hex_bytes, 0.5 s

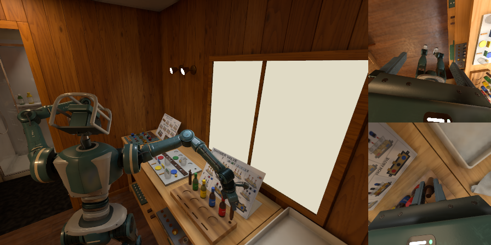R 264 730 686, 27 96 3, 8 0 -100, 21. L -669 458 1101, 0 100 0, 99 0 16, 110. Base. Camera 893, 0 34 94, 100 0 0

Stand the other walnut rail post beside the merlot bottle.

7D18008957FD80080DFFF800800800800800800000800800800
